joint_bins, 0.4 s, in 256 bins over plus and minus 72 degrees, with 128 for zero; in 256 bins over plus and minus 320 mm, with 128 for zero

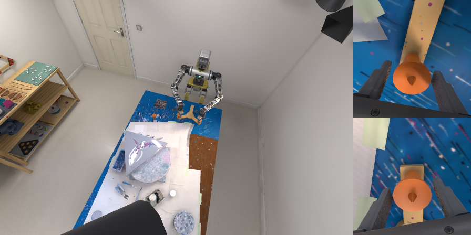R joints 73 13 -70 51 -113 92 82, 581 -125 828, 0 0 -100, -74 -67 0, 62. L joints 77 18 -79 54 -104 87 -83, 579 148 829, 0 0 -100, -89 46 0, 62. Torso joints 362. Base. Camera 1725 28 2489, -55 -9 -83, -26 96 7

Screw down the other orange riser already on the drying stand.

131 129 121 128 134 125 42 145 126 127 132 127 125 130 214 145 128 128 128 128
